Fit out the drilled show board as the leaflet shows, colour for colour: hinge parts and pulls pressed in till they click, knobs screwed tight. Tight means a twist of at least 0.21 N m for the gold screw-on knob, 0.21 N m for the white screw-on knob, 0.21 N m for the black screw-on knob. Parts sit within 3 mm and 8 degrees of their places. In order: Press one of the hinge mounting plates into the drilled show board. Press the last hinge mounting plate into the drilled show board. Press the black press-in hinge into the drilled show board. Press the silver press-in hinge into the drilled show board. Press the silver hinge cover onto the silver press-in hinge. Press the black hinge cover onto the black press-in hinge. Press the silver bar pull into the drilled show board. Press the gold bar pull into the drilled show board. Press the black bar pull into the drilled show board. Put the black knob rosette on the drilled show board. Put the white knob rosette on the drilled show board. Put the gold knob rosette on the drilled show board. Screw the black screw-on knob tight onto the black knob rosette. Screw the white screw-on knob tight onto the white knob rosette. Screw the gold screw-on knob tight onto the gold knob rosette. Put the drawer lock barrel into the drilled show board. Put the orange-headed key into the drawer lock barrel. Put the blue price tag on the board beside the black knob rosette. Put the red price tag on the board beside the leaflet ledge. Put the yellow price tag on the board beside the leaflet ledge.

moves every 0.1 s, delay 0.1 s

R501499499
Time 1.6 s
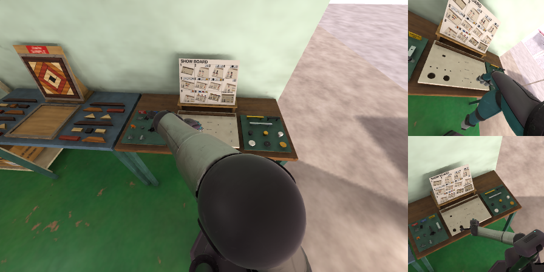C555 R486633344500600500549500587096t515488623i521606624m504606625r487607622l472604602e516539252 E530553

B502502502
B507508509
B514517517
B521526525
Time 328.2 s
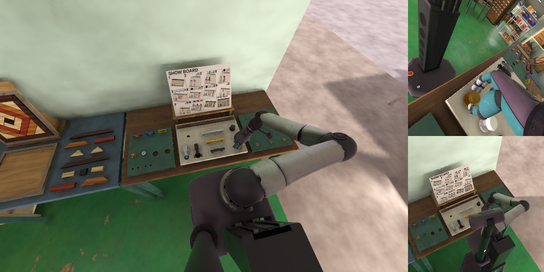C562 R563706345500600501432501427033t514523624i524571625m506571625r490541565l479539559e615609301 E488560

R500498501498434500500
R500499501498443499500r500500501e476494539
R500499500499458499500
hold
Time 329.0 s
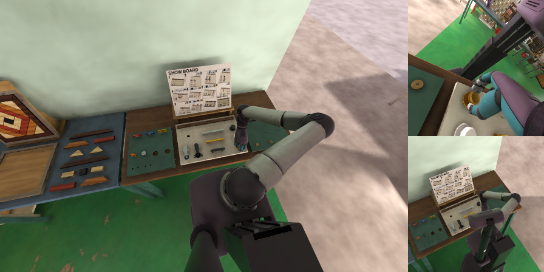C562 R563705345500600500500500400034t515522624i524571625m506571625r490541566l479539560e606607316 E488560

Ri500499500m500499500
Rt500504500i500495500m500496500
hold
Ri500495500m500496500
R499500499t500499500i500495500m500496500
Rt500498500i500495500m500498500
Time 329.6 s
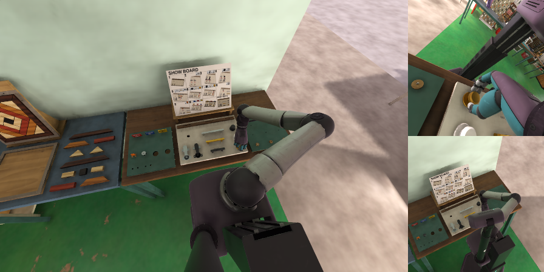C562 R563705345500600500500500400027t515524624i524566625m506567625r490541566l479539560e606607316 E488560

Rt500505499i499498499
Rt501517496i499495498m500494498r500500498l500500498
Rt502526492i498489496m500489495r500500497
R499499499500508500500t502522494l501500497
R499499498500521500500t501522494r500500497l501501497
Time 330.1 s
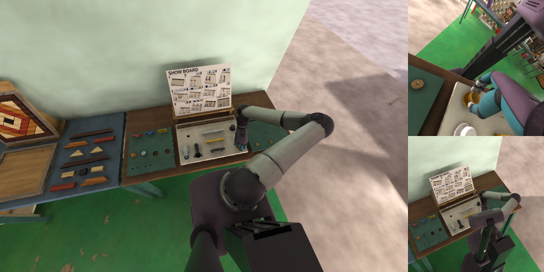C562 R563705346500600500500500400024t516526624i524564625m506566625r490541564l479539558e606607316 E488560

R499499498500538500500i498488497m500489496r500500497e515506478
R499499498500553500500t502523493l500500498
R498499498500563500500i498488496m499488495r500500497l500500498e526507454
R498500499500568500500t502524492l500500498
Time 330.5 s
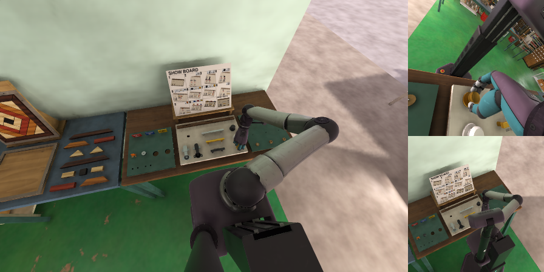C562 R563705345500600500459500409024t515526624i524564625m507566625r490541561l479540555e612609307 E488560

R498500499500570501500r500501497l500501498e526504440
R498499499500571501500t503526491i498488496m500488495l500501498
R498499500500572501500r499501498l500501498e519495436
R498499500500572501500
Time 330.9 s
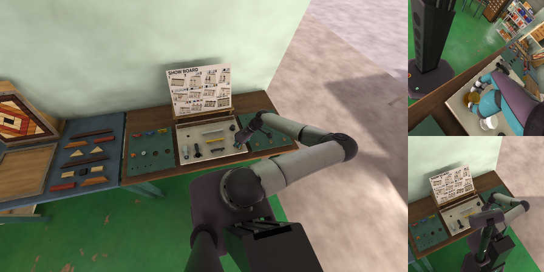C562 R563706345501600500407501464023t515526624i524563625m506566625r490541558l479541552e620608288 E488560

R498499500501571500500
R498499500501571500500r500501499l500501499
R498500500501570500500
R497500500501567501500
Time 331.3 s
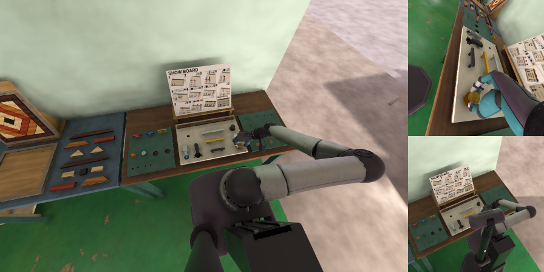C562 R562706346501600499409502541023t515526624i524563625m506566625r490542556l478542551e620597278 E488560

R497499501501565502500
R498499502501566501500e446436585
R500499502501569500500
R502499502501571498500t508528491i498492497r500501500
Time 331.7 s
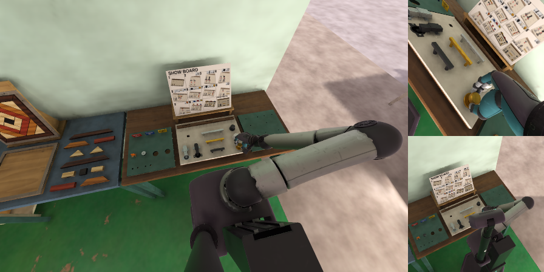C562 R561706346497600499460500592023t511524624i524560624m506565624r490542556l478542551e607576299 E488560

R503499501500571497500e457499567
R503499500499571496500e464511558
R503499499498571497500
R502499499498571497500e474521543
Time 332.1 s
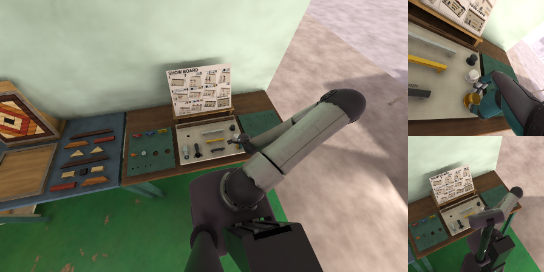C562 R562706347497600501538500593023t514525624i523561625m506565624r490543556l478542551e596577317 E488560

R501500499499570498500
R500499498499571498500e485525528
R500499498499571499500
R500499498499571499500e498526513
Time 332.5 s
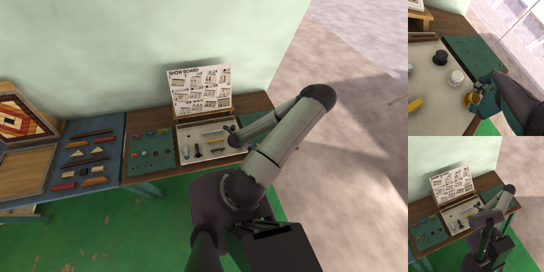C562 R564706347499600501592500539024t516525624i523562625m506565624r490543556l478542551e591585327 E488560

R499499498499571500500
R499499498499571500500
R499500498499572501500e513524497
R499500498499572501500
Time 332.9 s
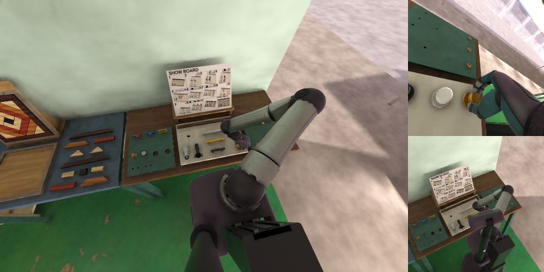C562 R564706346501600501593500463023t516525624i523562625m506565624r490543556l478542551e593592328 E488560

R499499498499572501500
R499499498500572501500e524521481
R498500499500572501500
R498499499500572501500
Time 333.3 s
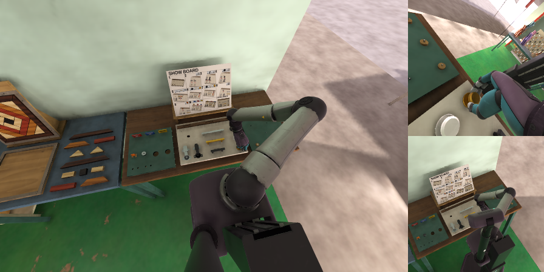C562 R564706345501600500538500408023t515525624i523562625m506565624r490543556l478542551e600599322 E488560

R498499499500568501500
R498499499500560501500
R497499500500548501500
R497499500501531501500t511528491
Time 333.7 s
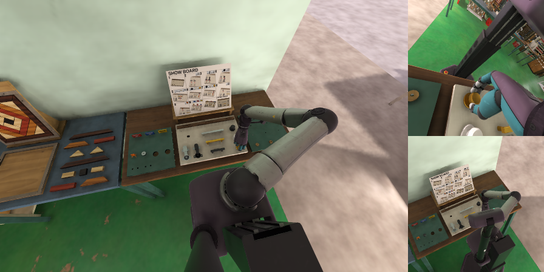C562 R564706345501600500468500405023t509526623i524561624m507566625r490543556l478542551e607602313 E488560

R496499501501516501500e509505487
R496499501t515528491i499493498m498486495e505504493
Re502502497
Rt517528491
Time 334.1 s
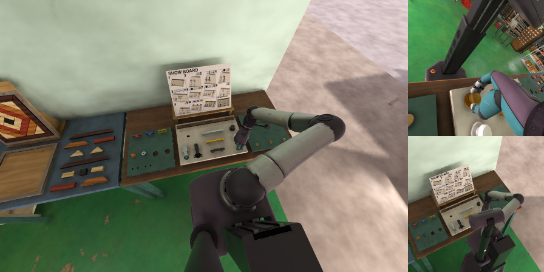C562 R563706345501600499451500413022t508526623i524560624m506566625r490543556l478542551e609603310 E488560

hold
R497499500501496501500t510517496i498496498m500492497
R497499500501483501500t501503500i499499500m500499500
R498500501501467501500t498498500i500502500m500502500
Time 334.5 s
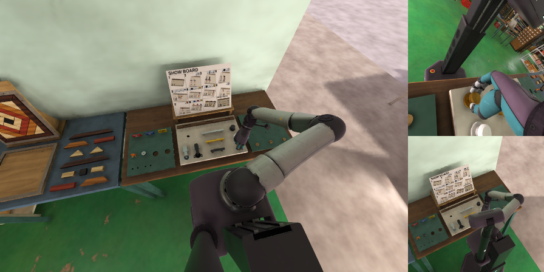C562 R563706345500600499453500412023t510525624i525561624m505566625r490543556l478542551e609602311 E488560

R498500501501450500500t498497499i500504500m500504500
R498500502501437500500t499496499i500509500m500508500r500499501l500499501
R498500503500430500500t502497499i500509500m501505500r500500503e470488534
R498499503500427500500t506499500r500499505l501498505
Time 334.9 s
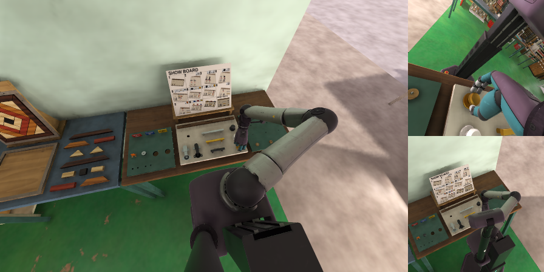C562 R564706345500600500505500400034t509520623i525567625m505572625r490543557l478542551e601599321 E488560

R498499503500425500500t505501501i499503501r500499503l501499503
R498499503500425500500r500498506l501499506e476481519
R497500503500425500500l500499504
R497500502500428500500t501501500r500499504l500499504
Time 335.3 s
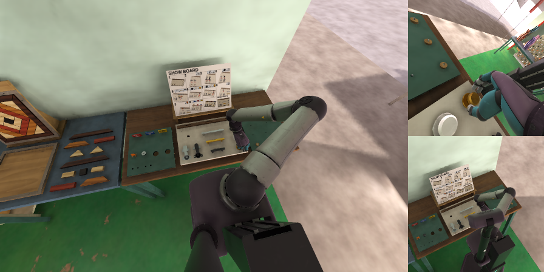C562 R564706345500600500576500434037t514520624i524572626m506573625r490541562l479540556e594594327 E488560

R497499502500437500500r500500502l500500502e488480504
R497499501500450500500
R497499500500469500500r500500501
hold
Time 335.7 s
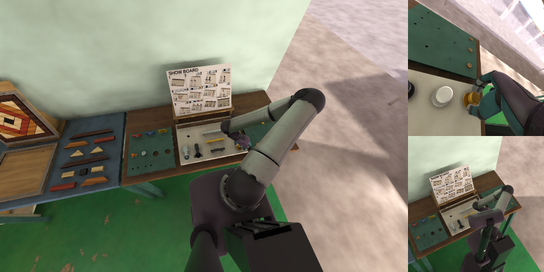C562 R563706346500600500600500495036t515521624i524572626m506573625r490541565l478539559e591588328 E488560

hold
hold
hold
Rt500503500i500495499m500497500
